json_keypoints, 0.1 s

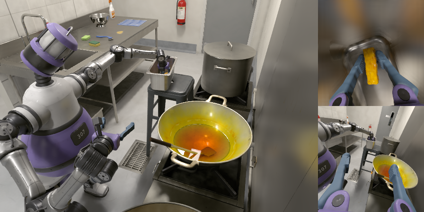R 467 -90 655, -18 98 -13, 98 18 -5, 100. L 317 875 384, 8 42 -90, 99 3 10, 26. Camera 847 -606 1172, -31 76 -57, 93 37 -1
{"right": {"points": [489.2, -206.6, 670.4, 408.5, -100.1, 658.3, 526.4, -79.0, 651.8]}, "left": {"points": [308.1, 824.8, 492.0, 340.2, 876.1, 385.8, 294.8, 874.6, 381.2]}}

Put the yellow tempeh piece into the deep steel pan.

{"right": {"points": [489.2, -206.8, 670.4, 408.5, -100.3, 658.4, 526.4, -79.2, 651.8]}, "left": {"points": [307.8, 825.2, 491.9, 347.4, 876.7, 386.5, 287.0, 874.7, 380.4]}}
